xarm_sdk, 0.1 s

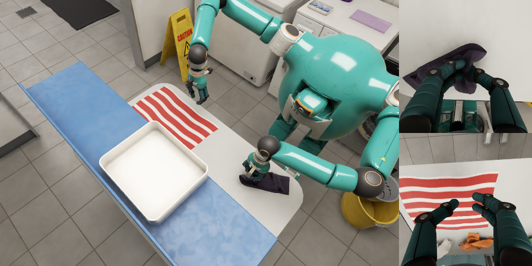R 393 -395 973, 0 0 -100, 1 100 0, 24, tips 0 -21 145, 12 20 147, -12 20 147. L 461 -11 868, 1 -3 -100, 3 -100 3, 1, tips 0 11 146, 12 -7 147, -12 -8 146. Base. Camera 929 112 1809, -41 -37 -83, -69 72 2
right.set_servo_cartesian([393.3, -394.6, 972.9, -180.0, 0.2, 179.5])
right.set_gripper_position(163)
right.move_thumb(0.0, -21.1, 145.2)
right.move_index(11.5, 20.4, 146.9)
right.move_middle(-11.5, 19.9, 146.8)
left.set_servo_cartesian([460.6, -10.7, 868.0, 178.1, -0.5, 1.7])
left.set_gripper_position(10)
left.move_thumb(0.0, 11.0, 145.8)
left.move_index(11.5, -7.2, 147.2)
left.move_middle(-11.5, -7.8, 146.5)
base.move(0.0, 0.0, 0.0)

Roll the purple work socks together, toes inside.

right.set_servo_cartesian([393.2, -394.7, 972.7, -179.9, 0.2, 179.5])
right.set_gripper_position(164)
right.move_thumb(0.0, -21.4, 145.6)
right.move_index(11.5, 20.3, 147.0)
right.move_middle(-11.5, 20.1, 146.9)
left.set_servo_cartesian([457.8, -3.1, 872.2, 170.8, -1.3, 5.3])
left.set_gripper_position(0)
left.move_thumb(0.0, -21.9, 125.3)
left.move_index(11.5, 19.1, 132.1)
left.move_middle(-11.5, 17.2, 132.5)
base.move(0.0, -0.1, 0.0)
